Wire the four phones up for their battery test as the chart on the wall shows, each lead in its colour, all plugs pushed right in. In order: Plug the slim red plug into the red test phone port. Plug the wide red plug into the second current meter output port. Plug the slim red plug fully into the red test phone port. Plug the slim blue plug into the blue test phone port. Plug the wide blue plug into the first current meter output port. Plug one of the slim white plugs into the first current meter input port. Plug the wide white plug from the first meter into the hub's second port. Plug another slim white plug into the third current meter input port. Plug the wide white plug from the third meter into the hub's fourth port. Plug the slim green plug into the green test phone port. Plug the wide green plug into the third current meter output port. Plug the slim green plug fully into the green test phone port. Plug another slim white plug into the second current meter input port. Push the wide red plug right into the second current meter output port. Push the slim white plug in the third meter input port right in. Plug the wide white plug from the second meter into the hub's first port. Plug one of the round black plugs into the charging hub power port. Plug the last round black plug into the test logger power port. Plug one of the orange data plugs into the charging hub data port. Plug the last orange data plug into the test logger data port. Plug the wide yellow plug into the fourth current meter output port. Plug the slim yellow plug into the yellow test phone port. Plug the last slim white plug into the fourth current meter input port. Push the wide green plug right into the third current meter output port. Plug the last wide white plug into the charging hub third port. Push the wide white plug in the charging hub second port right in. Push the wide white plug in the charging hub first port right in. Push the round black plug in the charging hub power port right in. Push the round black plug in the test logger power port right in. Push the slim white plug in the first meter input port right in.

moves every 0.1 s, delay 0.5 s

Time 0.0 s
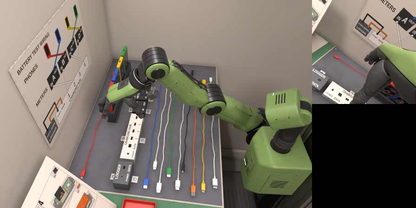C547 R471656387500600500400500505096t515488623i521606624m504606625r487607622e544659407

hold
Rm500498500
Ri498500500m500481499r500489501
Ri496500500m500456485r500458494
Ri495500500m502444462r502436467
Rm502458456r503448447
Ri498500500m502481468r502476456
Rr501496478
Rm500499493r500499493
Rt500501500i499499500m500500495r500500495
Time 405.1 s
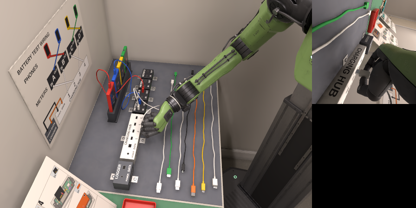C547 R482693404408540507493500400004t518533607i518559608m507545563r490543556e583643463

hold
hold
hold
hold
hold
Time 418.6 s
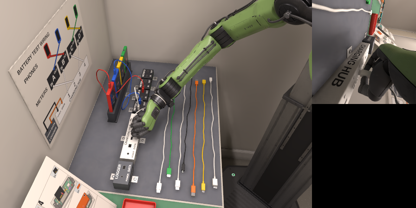C547 R473697404412547491510499400003t516534605i518559607m507545563r490543555e561632467

hold
R501509506501500500500
hold
R501507506
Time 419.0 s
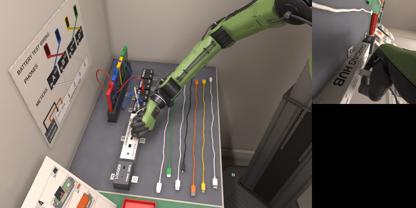C547 R473697405412547491509499400002t516535605i518559607m507545563r490543555e561632467

hold
R500508506
R500508506501500500500
hold
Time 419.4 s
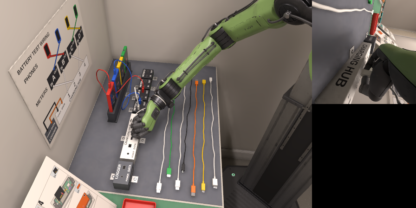C547 R473698405412547492509499400002t515535604i518560608m507545563r490543555e561633467

hold
R500504503t503513493i503484491
R499502501500500500500t501505498i501494498
R499502501t500499500i499500500
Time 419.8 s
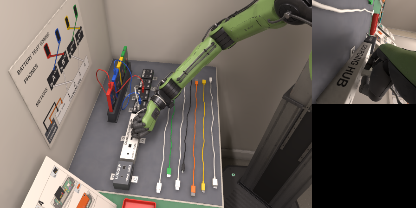C547 R473699405412547491509499400002t515536604i518560608m507545563r490543555e562633466

R499502501t500498500i499502500
Rt500496501i500502499
R500501500t500495501i500503499
R504499501500499499500t501494501i500504499m500500502r500498505
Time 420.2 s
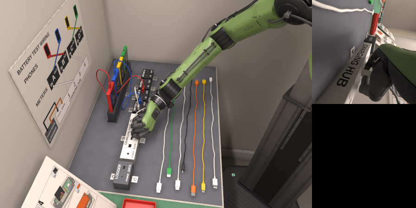C547 R473698405412547491509499400002t515535605i519560608m507545563r490543555e562633466

R509498501500498499500t502497501m500498508r500497506
R511494497501497498500m500500508r500497507
R511490494501497498500i499500500m500500506r500499506
R509486494502497497500m500500505
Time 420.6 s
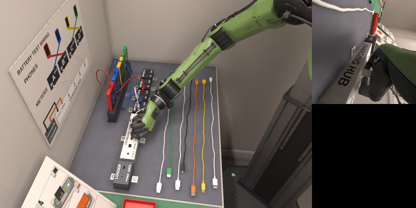C547 R473699405412546491509499400007t515532605i518563608m507545562r490543555e562633466

R507486496502498497500r500501503
R504491497501498498500
R502497499
hold
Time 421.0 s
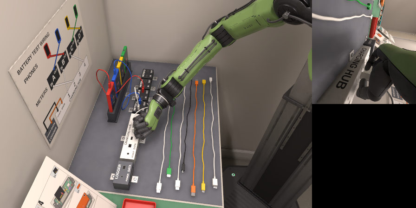C547 R476697404413549489512500401012t517528606i518567607m507544570r490539562e562631468

hold
R510497498503497500500
R519494497507493502500t500502499i500498499r500500499
R519492495513493505500t500501500i500498500r500500501
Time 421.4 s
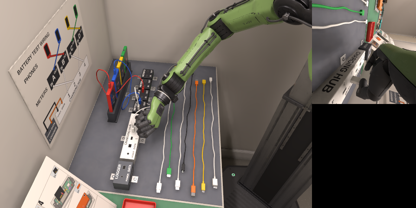C547 R479693403415552488515501401012t517528606i517566607m507544574r490540566e560626473

R513491494519495509500t500502499r500500499
R507491494522498511500t501505499i501496499m500500497r500500497
R501492497522500510500t500500501i500500501m500500501r499500500
R499491499521501509500t500498501r500500501
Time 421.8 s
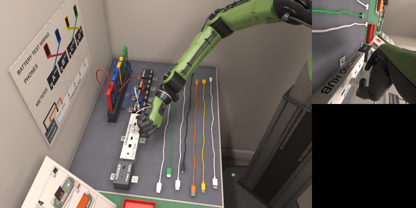C547 R481692402415552486518504402012t517528606i517566607m507544574r490540566e560625474

R501492501521501507500t500497501
R506493503522501505500i500501500
R511495505522501503500
R515497505517500501500
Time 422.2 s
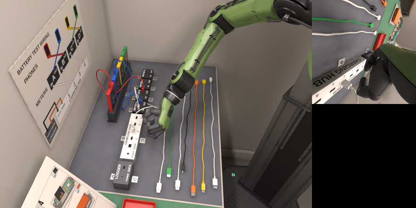C547 R486688400410543495521534408007t517532605i518563607m507544572r490540564e561623476

R515500504511499499500
R510501504506499499500
hold
R500500500
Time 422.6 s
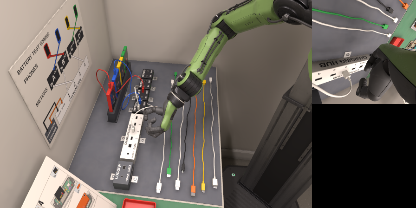C547 R487685402406533508516563424010t517529606i518565608m507544574r490540566e564627473

hold
hold
hold
R500498500
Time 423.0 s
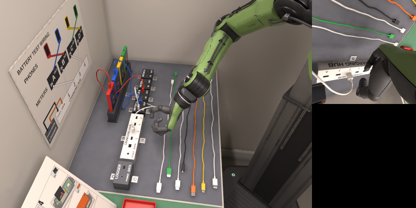C547 R492684403406533512517573434010t517529606i518565608m507544574r490540566e567630472

R500491500e500491500
R500483500e501482500
R500478499e501478500
R501478499e500479500
R500482500e501482499
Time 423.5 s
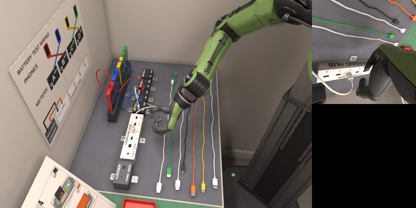C547 R492684403406533512517573434010t517529606i518565608m507544574r490540566e567630472

R500490500e501489499
hold
R500500500
hold
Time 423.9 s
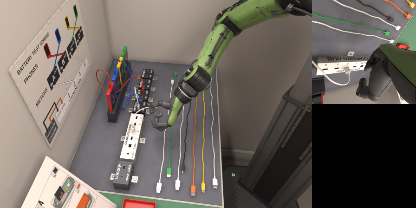C547 R492677403406533512517573434010t517529606i518565608m507544574r490540566e567624472

hold
hold
B501500496
B503500485
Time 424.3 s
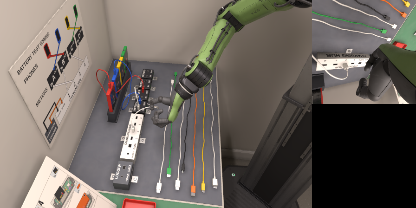C547 R492673403406533512517573434010t517529606i518565608m507544574r490540566e567619472

B506500471
B509500457
R500500501 B512499445
B514499435
R500500501 B516499428
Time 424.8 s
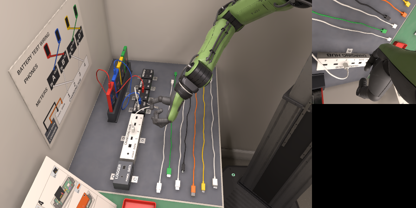C547 R492673404406533512517573434010t517529606i518565608m507544574r490540566e567619472

B517499423
B518499420
B517499420
B516499423
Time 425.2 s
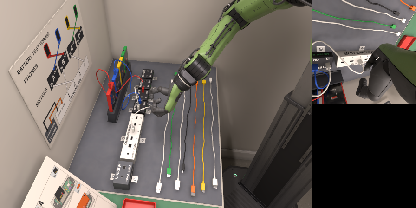C547 R491673420409533524508573432010t517529606i518565608m507544574r490540566e574619476

B515499429
B514499438
B512499448
B509499461
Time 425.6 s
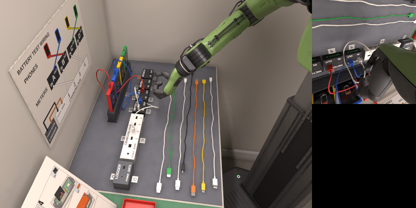C547 R495673445416533544493573432010t517529606i518565608m507544574r490540566e587618482

B506500475
R500499499 B503500489
R499499498
hold
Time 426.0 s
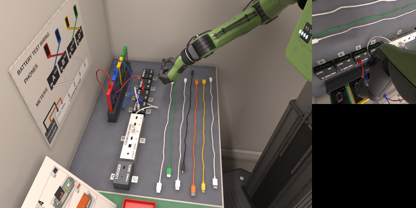C547 R503673466426533559480573435010t517529606i518565608m507544574r490540566e601618485

hold
R500500500
hold
hold
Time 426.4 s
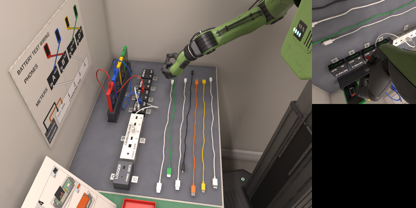C547 R506673473430533564476573436010t517529606i518565608m507544574r490540566e607618486

R508496493502500497500
R516491486504499494500
R524488483507499490500
R529488486511499486500
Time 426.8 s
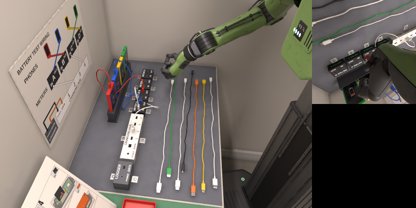C547 R506673473430533564476573436010t517529606i518565608m507544574r490540566e607619485

R527494495514499482500
R521501506515500480500
R513509514515501477500
R506515519515501475500
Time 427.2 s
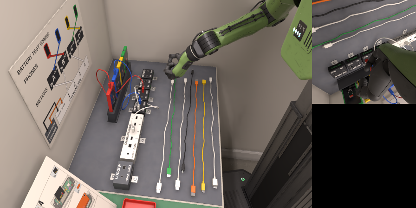C547 R510671469431534565481577439010t517529606i518565608m507544574r490540566e608620484

R500520522513500474500
R496523523510501473500
R492525522507501473500
R490525520504501472500
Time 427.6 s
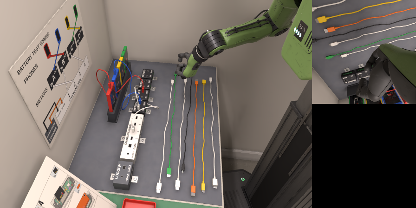C547 R521669468440537571503590456010t517529606i518565608m507544574r490540566e610626477

R489524518501500472500
R488522515498500473500
R489520510496500474500
R490518506493500475500
